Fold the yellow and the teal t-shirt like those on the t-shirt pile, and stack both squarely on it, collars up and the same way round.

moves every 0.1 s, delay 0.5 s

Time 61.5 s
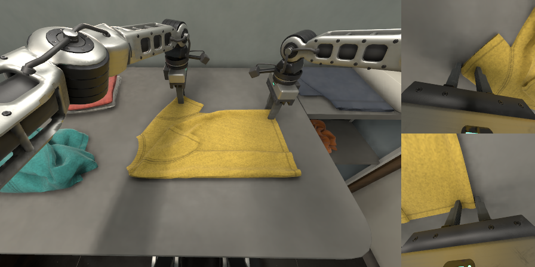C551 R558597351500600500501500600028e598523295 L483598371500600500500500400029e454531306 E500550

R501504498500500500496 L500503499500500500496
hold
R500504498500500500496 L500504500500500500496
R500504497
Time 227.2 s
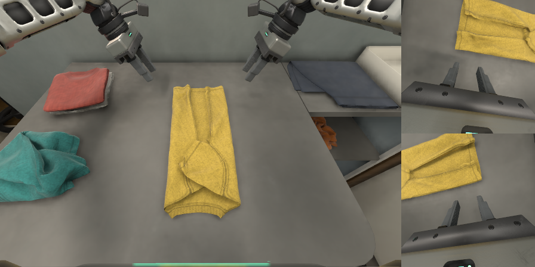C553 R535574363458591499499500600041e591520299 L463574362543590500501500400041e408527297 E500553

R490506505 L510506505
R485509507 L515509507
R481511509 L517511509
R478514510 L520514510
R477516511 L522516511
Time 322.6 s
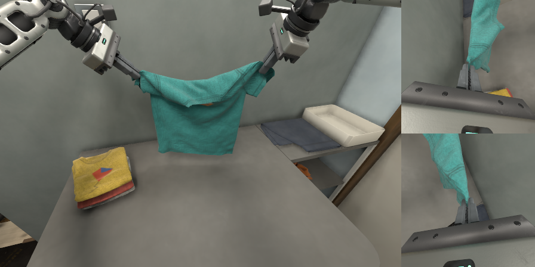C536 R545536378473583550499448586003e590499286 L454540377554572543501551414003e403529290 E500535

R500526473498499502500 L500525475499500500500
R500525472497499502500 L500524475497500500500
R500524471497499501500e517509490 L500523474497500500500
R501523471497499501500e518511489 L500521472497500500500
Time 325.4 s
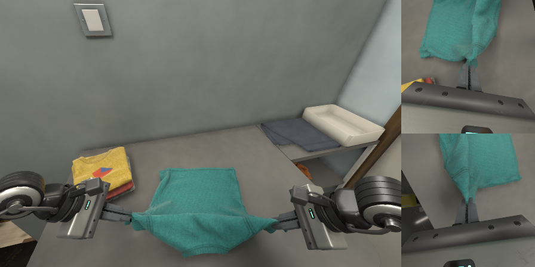C536 R546606298455586525499471596003e629535249 L455606302554580525501529404003e373542242 E500535

E500501
E500514
E500540
E500566
E500577
E500565
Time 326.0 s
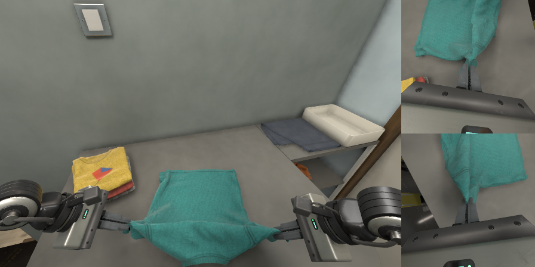C536 R546608295455586524499473596003e629535248 L455608300554580524501527404003e373542241 E500535

hold
hold
hold
hold
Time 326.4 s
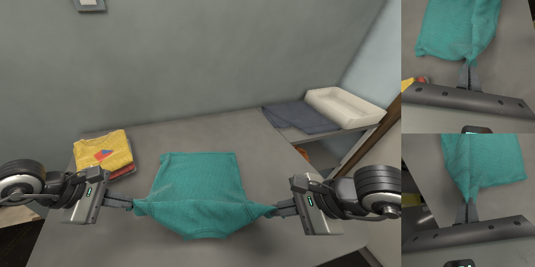C544 R546604297455586524499473596003e629532249 L455604301554580524501527404003e373539243 E500543

hold
hold
hold
hold
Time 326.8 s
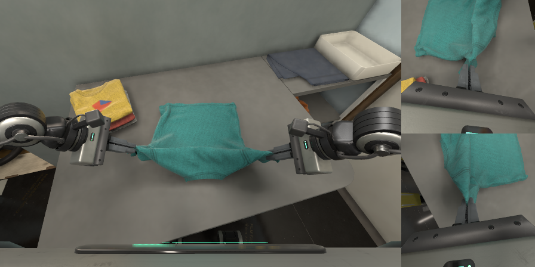C556 R546600300455586524499473596003e629527252 L455600304555580524501527404003e373535246 E500556

Re501505496 Le500499500
hold
Re501507494
Re500508495
hold
Re501508494
Re501508494
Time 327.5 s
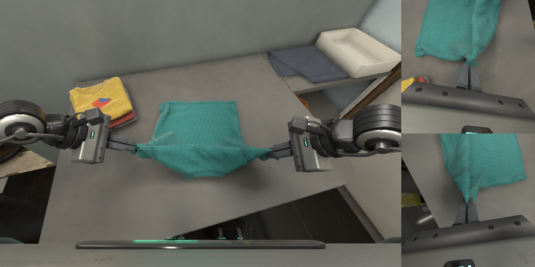C557 R546600300455586524499473596003e629529251 L455600304555580524501527404003e373535246 E500556

Re501508494
Re501507495
Re500516492
hold
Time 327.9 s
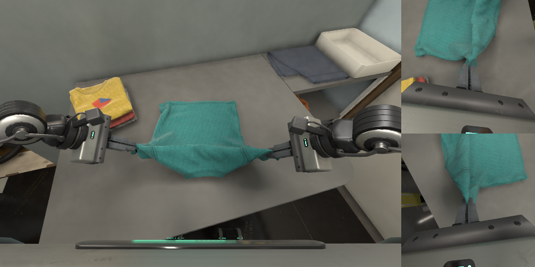C557 R546600300455586524499473596003e629531250 L455600304555580524501527404003e373535246 E500556

Re500509495
hold
R500501500500501501500e500507495
Re499509495
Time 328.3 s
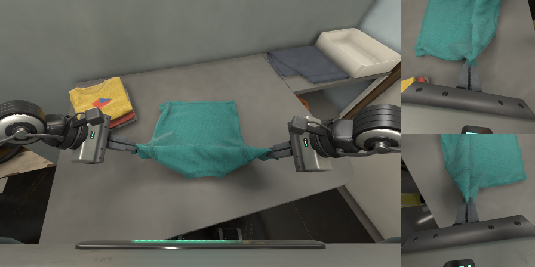C557 R546600300455586524499473596003e629535248 L455600304555580524501527404003e373535246 E500556

R500500499500500500500e499509495
Re499508496
R500500500e499510495
Re498512495
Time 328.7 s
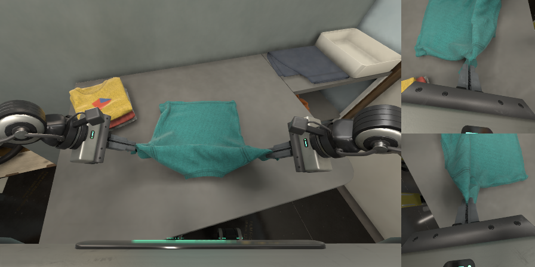C557 R546600300455586524499473596003e629538247 L455600304554580524501527404003e373535246 E500556

Re498513494
Re497515494
Re496517493
Re494520492
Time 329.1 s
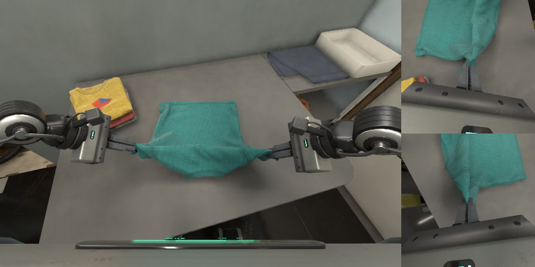C557 R546600300454586524499472596003e629542244 L455600304554580524501527404003e373535246 E500556

Re492523491
Re490526490
Re487529489
Re484532489
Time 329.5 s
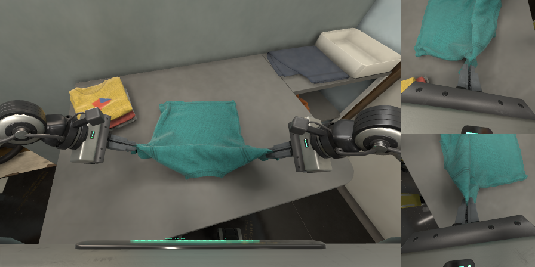C557 R546600300454586524499472596003e628548242 L455600304555580524501527404003e373535246 E500556

Re481533489
Re479533490
R500503500e484522492 L500502500501500500500
R500506499501500500500e493509493 L500506500
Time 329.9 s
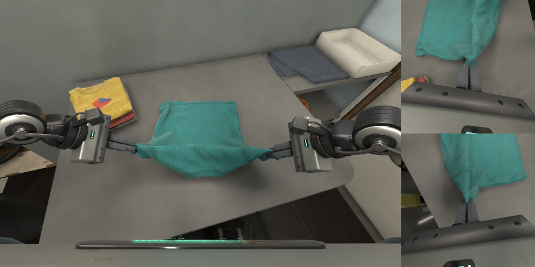C557 R546600300454586524499472596003e625556238 L455600304554580524501527404003e373535246 E500556

R501509499502500500500e498502491 L499510499502500500500
R501512499502500500500 L499512498503500500500
R501514498503500500500 L499514497503500500500
R501515496504500500500 L499515496503500500500
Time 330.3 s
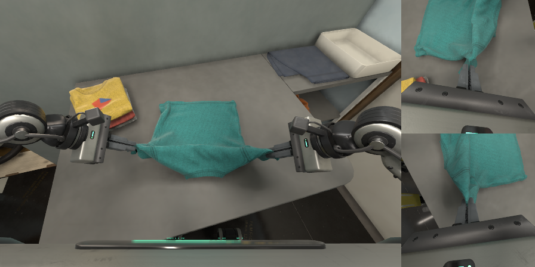C557 R546600300454585524499472596003e617570233 L455600304555580524501527404003e373535246 E500556

R501515495504500500500 L499515495503500501500
R501515495504500500500 L499515494504500501500
R501515494505500500500 L500515493505500500500
R500514492506500500500 L499514491506500500500
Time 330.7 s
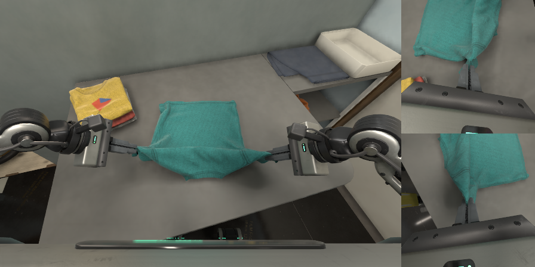C557 R546604299454585527499470595003e615573228 L454604304554580527501531405003e373536245 E500556

R500512490506500500500 L499511489506500500500
R500511489506500500500 L500510488506500500500
R500510488505500500500 L500509489505500500500
R500508489503500500500 L500506489503500500500
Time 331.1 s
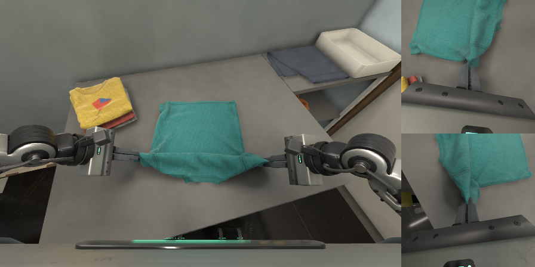C557 R547611297454583532499463593003e614572220 L454611301554578531501537407003e373537244 E500556

R500506491502500500500 L500504491502500500500
R500505493 L500503493
R500503495 L501502495
hold
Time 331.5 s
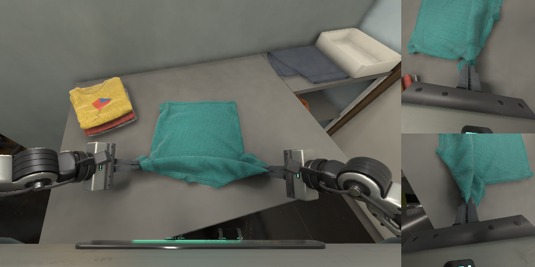C557 R547616293454580539499456590003e613571212 L454616297554575537501544410003e373538242 E500556

L500500500
hold
hold
hold
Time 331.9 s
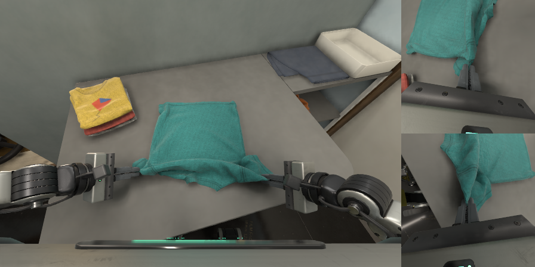C557 R547619289454578541499453588003e612569206 L454618293554574540501547412003e372538240 E500556

L497499498499500501527
L494497497496500501531
L493494498492499501500
L491491500489499502503
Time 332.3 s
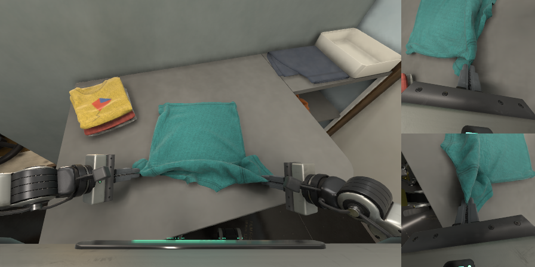C557 R547619289454578541499453588003e612569206 L454618293554574540501547412003e372538240 E500556

L490486500486500502500
L490483500484499502504
L493484499484498502500
L497487499485496503500
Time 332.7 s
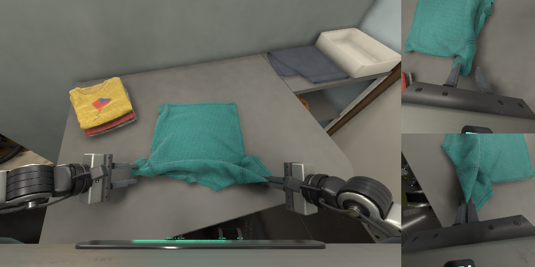C557 R547619289454578541499453588003e612569206 L452617292553577535501541409034e372535239 E500556

L502490500488492504500
L505493500491488505505
L509494501491487505500
L513494501491487505500
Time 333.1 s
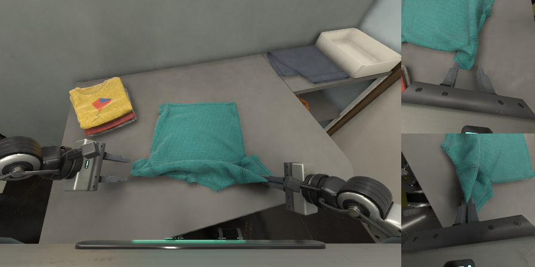C557 R547619289454578541499453588003e612569206 L448611292550584520501523403041e372532239 E500556

L515494501492487505500e507509525
L517494502492487505505e508510528
L519494502492487506500
L520495501492487506503
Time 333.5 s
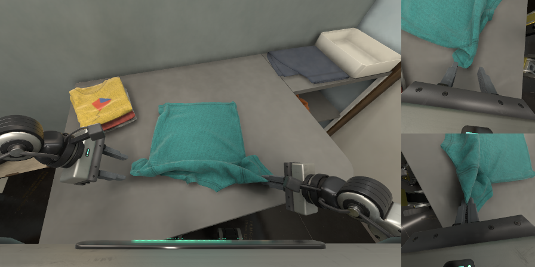C557 R547619289454578541499453588003e612569206 L450606292542590511516504401046e372535244 E500556

L521495502492486505500
L522496502491486505500
L523497501491487505500
L522497501492487506505
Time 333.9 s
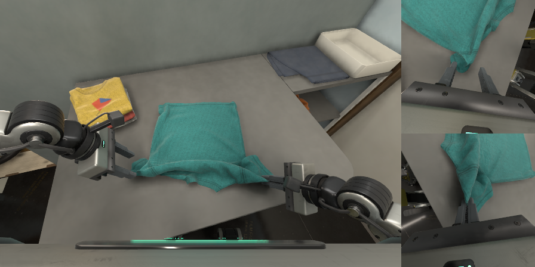C557 R547619289454578541499453588003e612568206 L456604293534594507533495406051e375538253 E500556

L521498501492487506500
L521498501492487505500
L521499500494486505500
L522501499497485505504
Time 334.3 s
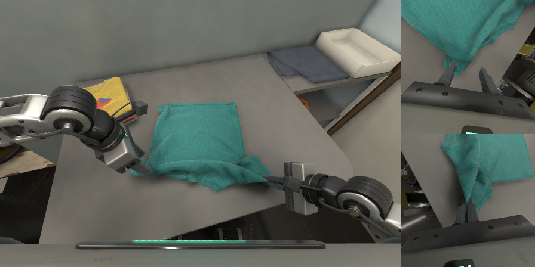C557 R547619289454578541499453588003e612568206 L467602293524597500554486417054e385546271 E500556

L523503498500484505500
L524504497501484505500
L524506495501485504500
L524507494501484504503
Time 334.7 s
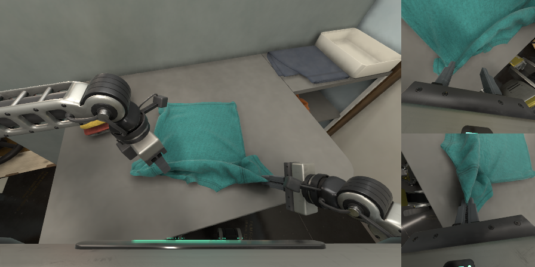C557 R547619289454578541499453588003e612568206 L476601294516598493571483432059e396550283 E500556

L524509493501484505500
L524510493501485505500
L523510493501486505500
L520509493500487504500
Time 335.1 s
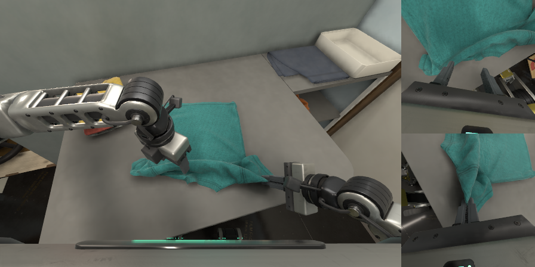C557 R547619289454578541499453588003e612568206 L487603292511599496586489450063e409555291 E500556

L516508494500489503500
L512507496501492502500
L507504498
L502501499500499500500
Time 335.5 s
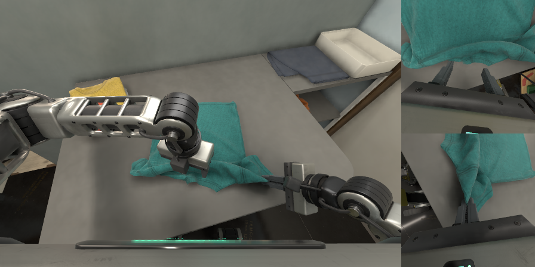C557 R547619289454578541499453588003e612568206 L496607290504600499595496469066e420559295 E500556

hold
hold
L500503500
L500506500
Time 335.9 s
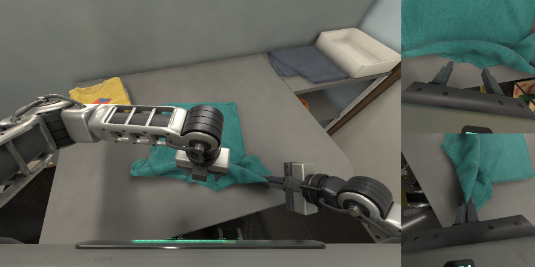C557 R547619289454578541499453588003e611568206 L502610288500600500599500483066e431563296 E500556

L500510501
L500513501
L500515500
L500515500
L500515500
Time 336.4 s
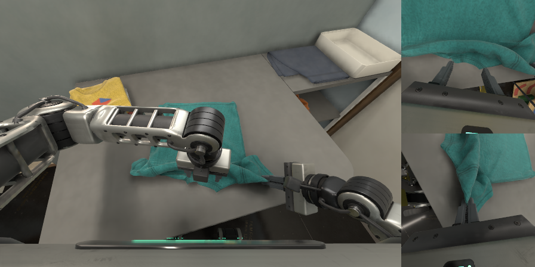C557 R547619289454578541499453588003e612568206 L503611288500600500599500483066e431564296 E500556

L500515500
L500512501
L500507500
L500503500
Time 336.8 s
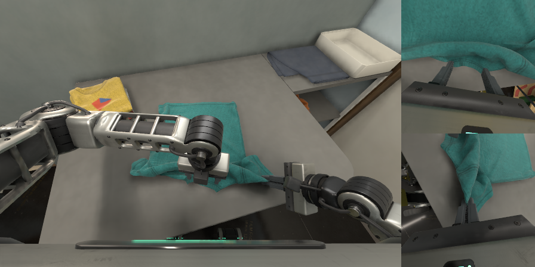C557 R547619289454578541499453588003e612568206 L503617288500600500599500483066e431566294 E500556

L500501500
hold
hold
hold
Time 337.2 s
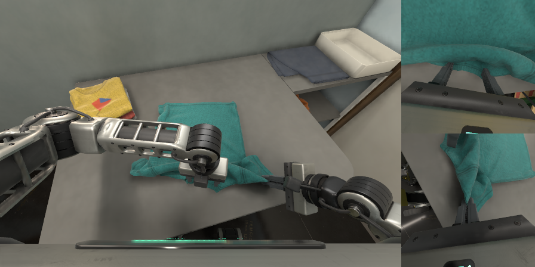C557 R547619289454578541499453588003e612568206 L503622288500600500599500483066e431568293 E500556

L500500500500500500503
L500500497500499500500
L499501495
L499501492500498500500
L498500490500497501500
L498500489500496501500
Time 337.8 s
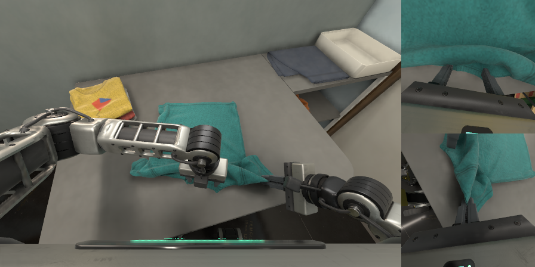C557 R547619289454578541499453588003e612568206 L503623288500600500599500483067e430568293 E500556

L498501489500496500504
L498501488500497500500
L498501488500497500500
L498501488500497500500
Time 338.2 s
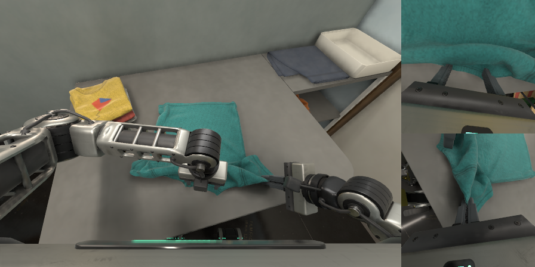C557 R547619289454578541499453588003e612568206 L502623285500600500599500486069e430569292 E500556

L497501488500496500503
L497501488499496500500
L498501488499497500500
L498501489500497500500
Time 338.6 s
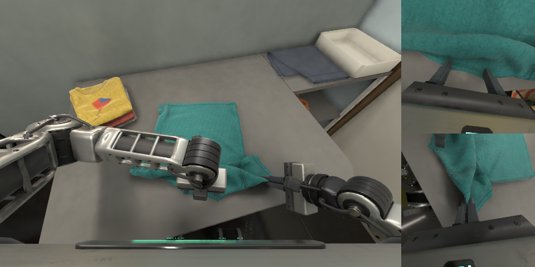C557 R547619289454578541499453588003e612568206 L501623280500600500600500491073e430571291 E500556

L499501490500497500500
L499501492500498501500
L499501494500499501503
L499501497500499500500
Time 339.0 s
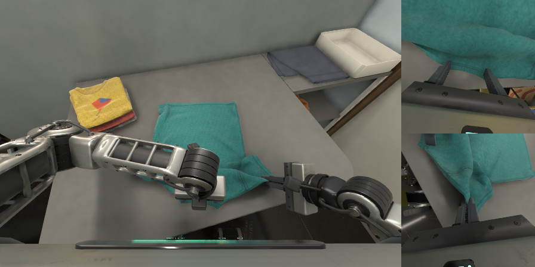C557 R547619289454578541499453588003e612568206 L500623274500600500600500497076e430573289 E500556

L500501499500500500497
L500501500
hold
hold
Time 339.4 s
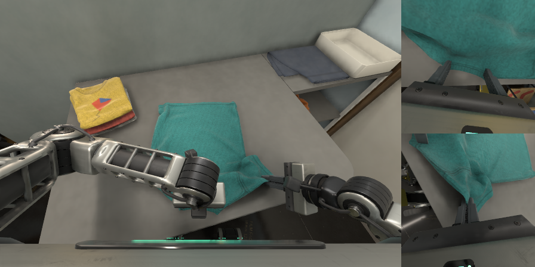C557 R547619289454578541499453588003e612568206 L500623271499600500600501501079e430575288 E500556

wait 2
R502500500 L500501500500499500503
R503500500499500500500 L499501499500498500500
R504501500497500500500 L499501498500497500500
R505501500496500499500 L499501498500496500504
R506501499495500499500 L499501497499495500500
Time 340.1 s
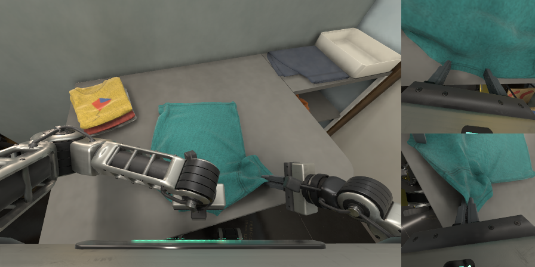C557 R547619289454578541499453588003e612569206 L500623271500600500600500501076e430575287 E500556

R506501499495500500500 L499501497499495500505
R506501499495500500500 L499501497500495500500
R506501499496500500500 L499501497500495500500
R505501500497500500500 L499501498500496500500
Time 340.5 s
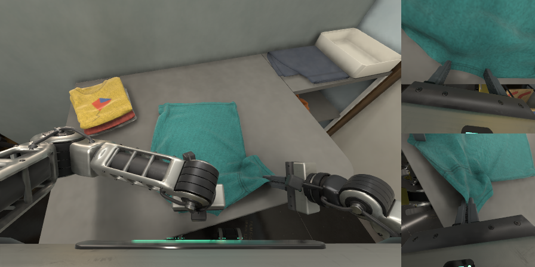C557 R548619289454580539499456590003e613568207 L500623270500600500600500505076e430575287 E500556

R503501500497500500500 L500501498
L500501499500499501500
R501500500
hold
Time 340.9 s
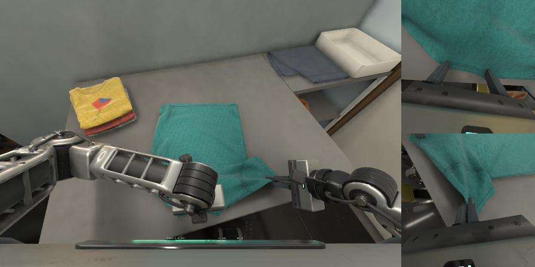C557 R551620288454583532499463593003e615566210 L499623269500600500599500513081e429577285 E500556

hold
R501499498500500500523 L499494500e500492507
R503497497499500500525 L499487501e502485514
R505494498494500500500 L500485501e502487512
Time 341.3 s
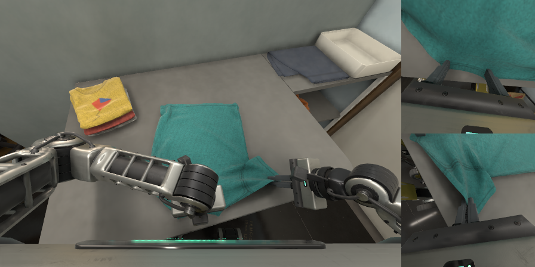C557 R552620288454584530499465594003e616566212 L499623268500600500599500515081e430577285 E500556

R507490500489500500500 L499486502e501492507
R509484501485500500500 L498485503e500488510
R510479502485500500504 L495486504499501500494e496483513
R505479505492496497500 L489486507498502500500e488483509
R499481508499492495500 L483487510498502500496e479485504
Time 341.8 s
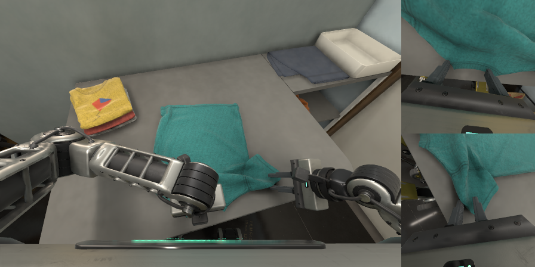C557 R553620288454584530499466594028e617565211 L499621268500600500599500515081e430574288 E500556

R495482514504490494500 L477488512499502500500
R492482521507488493504 L474489514499502500497
R489482527509487492500 L471489515499502500500
R486482530509488493500 L470490515499502500496
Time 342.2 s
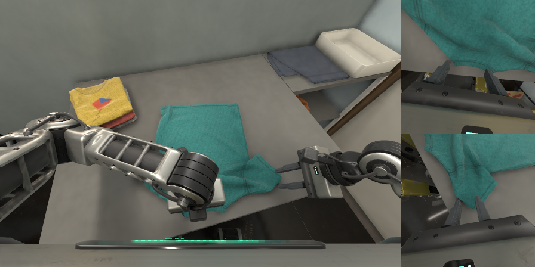C557 R557612288455589511498486599032e623560224 L497613270500600499599500514075e428567293 E500556

R484484532508488493500 L470492515499502500500
R483486533508488493504 L470494515499502500496
R482489533509488493500 L472495515499502500500
R481492531509488493500e475512537 L474497514499502500497
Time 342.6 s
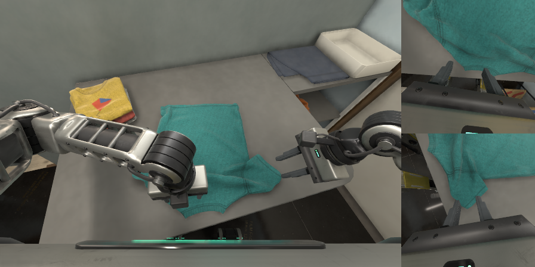C557 R554604295463592511480481596036e622563238 L487608276500600497599500511068e415560292 E500556

R480496528508488493500e475510533 L476499513499502500500
R478499525508487492500 L477501511499502500497
R475500523508487492500 L478501512
R472500523507488492500 L478502512500501500500
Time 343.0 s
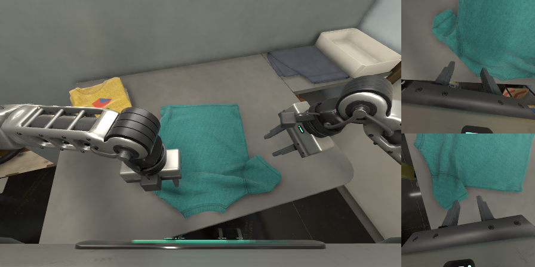C557 R547598309470594516461472588040e613570257 L474605282500600496600500508060e400553285 E500556

R469500523507488493500 L479503511
R468500521507488493500 L480503510500501500495
R468499520507489493500 L482503510500502500500
R467499520507489493500 L484503509
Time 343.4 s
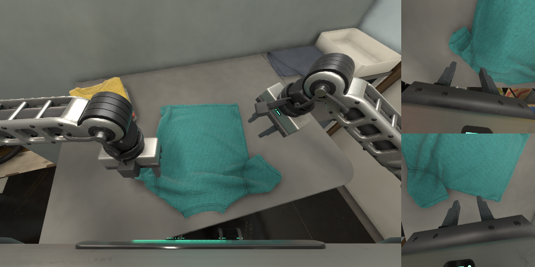C557 R538596321478595523441468574040e601573271 L463604287500600494600500505054e391548278 E500556

R466500519506489493500 L487503507
R466500519506489494500e474487523 L490502505500501500496
R466500519507488494500 L494501503
R467500518507488493500
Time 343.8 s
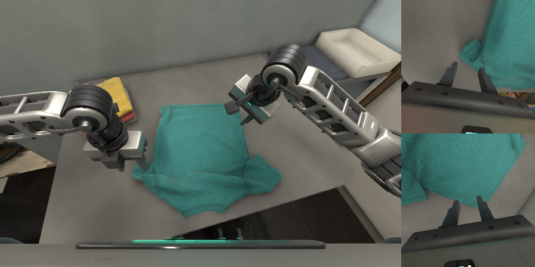C557 R526596330483594528427469561040e592573280 L455605292501600494600500504049e386546273 E500556

R466500518507488493500
R466500518507488493500 L500500500
R467503518506488493500
R467506518505488494500
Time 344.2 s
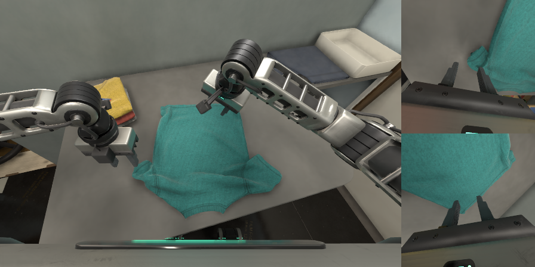C557 R511596338488593535415472544040e579569291 L449606295501600494600500502045e383544269 E500556

R467509517505488494500
R467512516505489494500 L500500500500501500500
R467515515505489494500
R468516514505489494500e468488501
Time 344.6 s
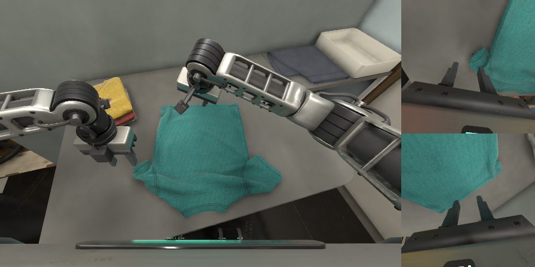C557 R494596347491590543405480522040e563562299 L448606295500600494600500502045e383544269 E500556

R471516512505489494500e470484502
R475515511504491495500e472488498
R480513509503493497500
R485510506502494498500
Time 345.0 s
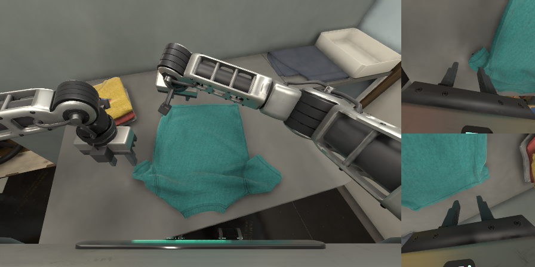C557 R479601355492587548401489504040e548558301 L448606295500600494600500501045e383544269 E500556

R492506503
hold
R500500499500500500500
hold
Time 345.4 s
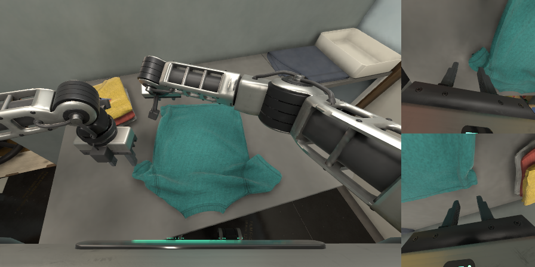C557 R467608360492584553401498489040e535554300 L448606295500600494600500501045e383544269 E500556

R500500500 L500501500
R498503500 L501504501501500500500
R497505500 L503507502503500500497
R495509500 L505512503504499500500
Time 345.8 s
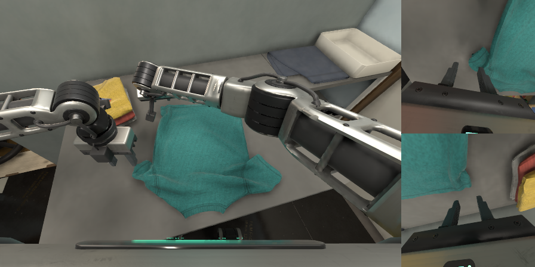C557 R464610361491584554401499485040e532554299 L448606295500600494600500501045e383544269 E500556

R495512500 L507516503505500500500
R495513499 L506518503506500500500
R497514500 L505519502506500500500
R497514500e490499496 L503519500e503506502
